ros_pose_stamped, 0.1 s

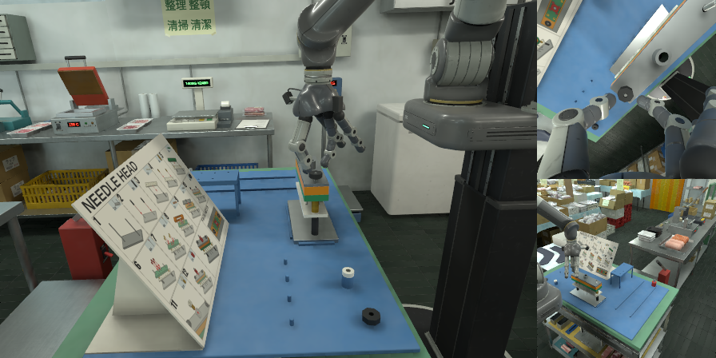R 436 147 215, 0 0 -100, -78 -63 0, 35, tips 0 -30 176, 30 124 157, 0 28 178, -30 125 157. Base. Camera 541 902 458, 1 -94 -35, -100 0 -3
pose: {position: {x: 0.4362, y: 0.1466, z: 0.2147}, orientation: {x: 0.903, y: -0.429, z: 0.000, w: 0.001}}
gripper: {position: 0.0348}
thumb: {thumb_x: 0.0000, thumb_y: -0.0300, thumb_z: 0.1758}
index: {index_x: 0.0303, index_y: 0.1245, index_z: 0.1569}
middle: {middle_x: 0.0000, middle_y: 0.0281, middle_z: 0.1784}
ring: {ring_x: -0.0303, ring_y: 0.1246, ring_z: 0.1570}
base: {forward: 0.0000, left: 0.0000, turn_left: 0.000}

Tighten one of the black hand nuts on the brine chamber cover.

pose: {position: {x: 0.4362, y: 0.1468, z: 0.2036}, orientation: {x: 0.936, y: -0.353, z: 0.000, w: 0.001}}
thumb: {thumb_x: 0.0000, thumb_y: -0.0300, thumb_z: 0.1757}
index: {index_x: 0.0303, index_y: 0.1238, index_z: 0.1576}
middle: {middle_x: 0.0000, middle_y: 0.0277, middle_z: 0.1783}
ring: {ring_x: -0.0303, ring_y: 0.1238, ring_z: 0.1576}
base: {forward: 0.0000, left: 0.0001, turn_left: 0.000}
